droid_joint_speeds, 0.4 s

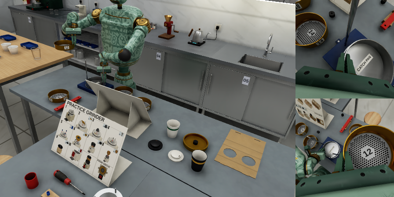R joints 55 43 -35 133 109 -121 -116, 425 -152 346, 39 37 -84, 70 -71 1, 4. L joints 66 9 -113 106 84 -134 11, 354 77 67, 46 38 -80, 57 -82 -6, 4. Torso joints 387. Base. Camera 1579 1250 939, -73 -44 -52, -55 84 5

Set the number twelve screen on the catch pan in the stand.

[0.00, 0.00, 0.00, 0.00, 0.00, 0.00, 0.00, 1.00, -0.04, 0.04, -0.01, 0.02, -0.19, 0.10, -0.02, 1.00, 0.000, 0.000, 0.000, 0.000]
